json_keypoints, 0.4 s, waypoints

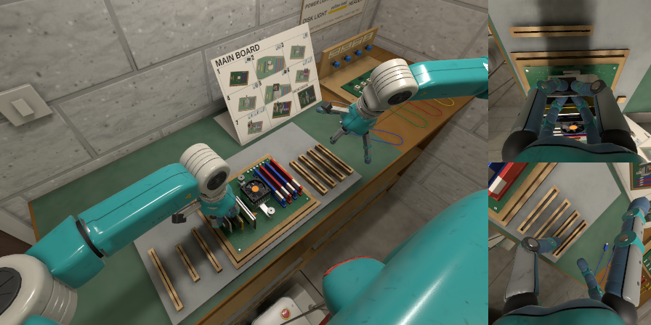R 394 -323 1027, 29 -3 -96, 3 -100 4, 39, tips 0 -26 123, 93 0 111, 0 26 123, -96 0 109. L 419 56 962, 4 -9 -100, 70 71 -3, 12, tips 0 12 122, 12 0 122, 0 -13 122, -12 0 121. Base. Camera 158 162 1521, 51 -35 -79, -58 -81 -2
{"right": {"points": [359.1, -318.6, 1142.3, 392.9, -293.1, 1026.2, 394.7, -352.1, 1028.8], "thumb": [0.0, -26.4, 122.8], "index": [93.5, 0.0, 111.0], "middle": [0.0, 26.1, 123.1], "ring": [-95.8, 0.0, 108.6]}, "left": {"points": [414.7, 66.5, 1081.9, 430.3, 67.5, 961.9, 408.0, 45.1, 963.0], "thumb": [0.0, 12.1, 121.9], "index": [12.5, 0.0, 121.9], "middle": [0.0, -12.9, 121.7], "ring": [-12.5, 0.0, 121.3]}, "base": [0.0, 0.0, 0.000]}

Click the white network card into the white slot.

{"right": {"points": [360.9, -318.9, 1141.8, 394.5, -293.2, 1025.6, 396.3, -352.5, 1028.3], "thumb": [0.0, -25.9, 122.6], "index": [96.4, 0.0, 108.2], "middle": [0.0, 25.8, 122.6], "ring": [-95.4, 0.0, 109.0]}, "left": {"points": [415.2, 66.4, 1082.3, 426.3, 64.0, 962.4, 412.3, 49.7, 963.0], "thumb": [0.0, -5.3, 110.9], "index": [-12.6, 0.0, 104.9], "middle": [0.0, 12.1, 104.8], "ring": [11.5, 0.0, 105.3]}, "base": [0.2, 0.0, 0.000]}
